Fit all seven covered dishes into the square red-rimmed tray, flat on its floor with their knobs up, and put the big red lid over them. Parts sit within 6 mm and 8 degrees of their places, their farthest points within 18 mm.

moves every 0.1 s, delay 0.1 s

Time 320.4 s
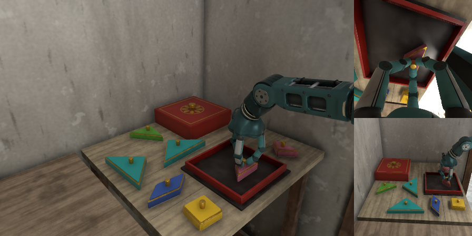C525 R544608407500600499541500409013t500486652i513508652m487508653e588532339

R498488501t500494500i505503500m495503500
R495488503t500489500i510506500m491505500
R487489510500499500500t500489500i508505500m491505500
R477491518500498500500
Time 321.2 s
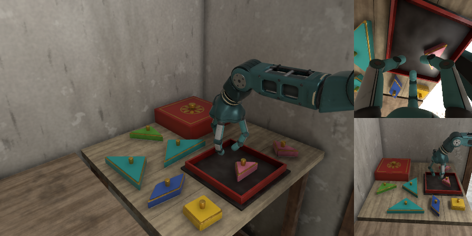C525 R530601417500600499546500411037t500473652i523513652m476514653e579534351

R459501532500497500500
R460502532501497500500
R461502530501497500500
R465502528500497500500
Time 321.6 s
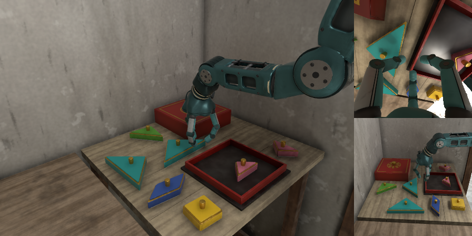C525 R511602431500600500550499413038t500473652i523513652m476514653e564531368

R473502522500497501500
R481502515501498501500
R489502508
R495501504
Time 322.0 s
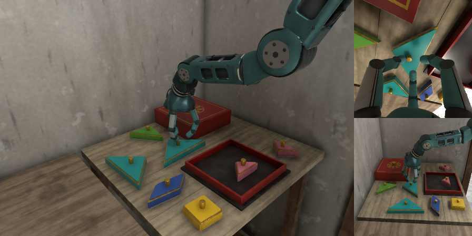C525 R498603440500600500553500415038t500473652i523513652m476514653e552525380

hold
hold
R500500500
hold
Rt500502500i498499500m503499500
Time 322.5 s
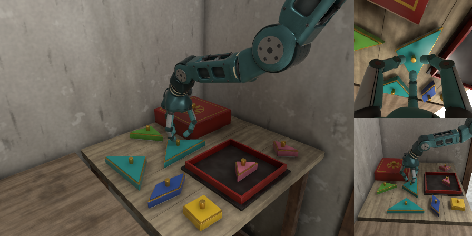C525 R497603441500600500553500415038t500473652i523513652m476514653e550524382

R500502500t500505500i496498500m504497500
R500504499
R501507499t500505500i496498500m505497500
R501510499t500505500i496498500m505497500
R500511500t500505500i496498500
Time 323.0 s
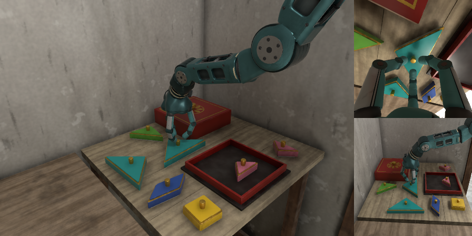C525 R497605441500600500553500415028t500478652i520511652m480511653e550523382

R500511500t500505500i496498500m505497500
R500509500t500505500i496498500m505497500
R500505500t500505500i496498500m505497500
R500502500t500505500i496498500m505497500
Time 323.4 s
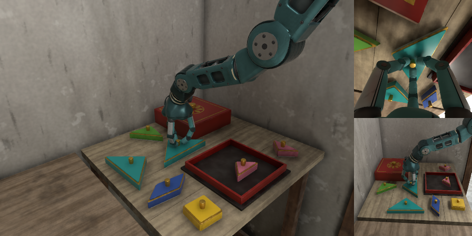C525 R497610441500600500553500415017t500484652i515509652m486508653e548522384

Rt500501500i496497500m503498500
Rt500503498i496498498m505497497
Rt500509495i488493493m513493492
Rt500516491i482489487m520489486
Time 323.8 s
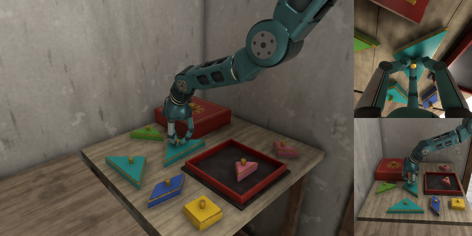C525 R497610441500600500553500415012t500486653i513507653m488507653e547522384

Rt500517491i479488486m522487485
R500496500t500512495i486492492m515491491
R500490500
R501485499500501500500t500512494i485491491m516491490
